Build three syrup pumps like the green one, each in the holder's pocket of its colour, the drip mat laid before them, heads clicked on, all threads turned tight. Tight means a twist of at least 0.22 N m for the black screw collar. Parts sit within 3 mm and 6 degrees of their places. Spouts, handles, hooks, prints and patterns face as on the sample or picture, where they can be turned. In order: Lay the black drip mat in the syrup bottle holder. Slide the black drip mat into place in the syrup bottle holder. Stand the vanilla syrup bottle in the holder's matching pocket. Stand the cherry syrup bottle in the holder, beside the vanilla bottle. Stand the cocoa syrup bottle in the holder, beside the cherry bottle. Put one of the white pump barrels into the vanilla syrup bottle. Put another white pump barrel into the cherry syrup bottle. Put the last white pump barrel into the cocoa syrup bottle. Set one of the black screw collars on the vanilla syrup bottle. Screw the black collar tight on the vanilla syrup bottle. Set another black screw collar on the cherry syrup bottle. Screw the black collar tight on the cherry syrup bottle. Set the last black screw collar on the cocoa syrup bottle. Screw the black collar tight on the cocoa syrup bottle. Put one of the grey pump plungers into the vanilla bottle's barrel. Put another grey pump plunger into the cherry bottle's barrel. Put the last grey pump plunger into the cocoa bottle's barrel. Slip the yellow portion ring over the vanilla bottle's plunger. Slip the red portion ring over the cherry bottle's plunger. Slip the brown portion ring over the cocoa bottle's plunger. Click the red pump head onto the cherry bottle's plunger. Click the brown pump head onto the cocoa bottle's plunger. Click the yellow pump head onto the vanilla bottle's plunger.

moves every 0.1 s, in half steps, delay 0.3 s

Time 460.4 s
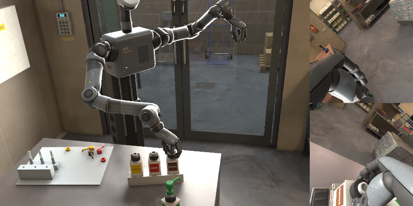C526 R504721567499600502579501439036t516520624i526572625m506573624r487541562e408669625 L616631724499600499412500548005t517464624i524443625m506443625r487460567e554632800

R501500498499608502500
R501500498499608502500
R500500500498594504500
R499500502500576504500r500501499e584464507
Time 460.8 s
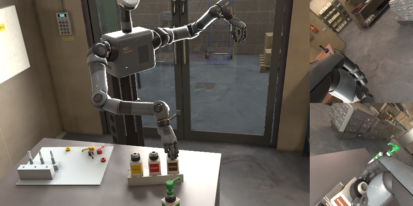C526 R505721567501600501514501401036t516520624i526572625m506573625r487541559e420676632 L616631724499600499412500548005t517464624i524443625m506443625r487460567e554632800

R499500502501548503500
R497500501499520502500
R497500501
hold
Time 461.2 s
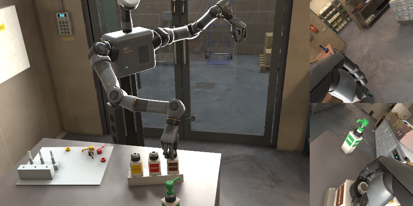C526 R505722567501600500448501414036t516520624i526572625m506573625r487542557e440672636 L616631724499600499412500548005t517464624i524443625m506443625r487460567e554632801

Rt505527493i499487497m500487496
Rt502513498i499494499m500494499
R500500500500498500500t499500500i500501500m500500501
R500500500500488500500t499499500m500501500
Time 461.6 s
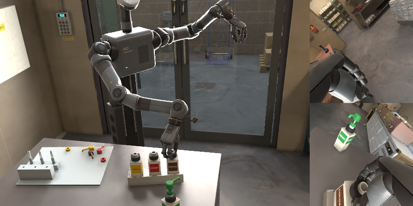C526 R505722567500600500441500419036t516520624i526572625m506573625r486543556e443671636 L616631724499600499412500548005t517464624i524443625m506443625r487460567e554632801

R500500500500476500500t500499500i500501500m500502500
R498500499500452500500t500499500i500502500m500502499
R498500499500420500500t500497500i500503500m500503500
R497502501500400500500t500495500i501506500m500505500r500499504e392516479
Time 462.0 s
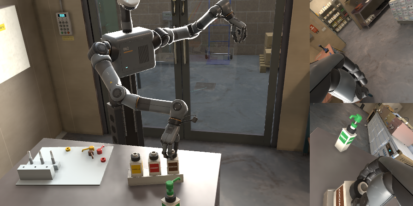C526 R505721567500600500444500417040t516518624i526574625m506574625r486543556e442671636 L616631724499600499412500548005t517464624i524443625m506443625r487460567e554632800

R497500501501392498500m500504500r500499505
R497500501501392498500t501499500i500503500r500499505
R500500500501394498500r500499506
R500498500501394498500r500499505
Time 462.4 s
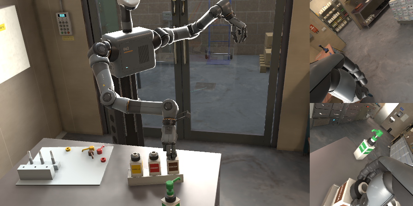C526 R505722567499600500492500400046t516515624i526577625m506577625r487542557e426675633 L616631724499600499412500548005t517464624i524443625m506443625r487460567e554632800

R500498500501396498500r500499504
R501498498501400498500
R499498497503406499500r500500501
R497496497503410499500
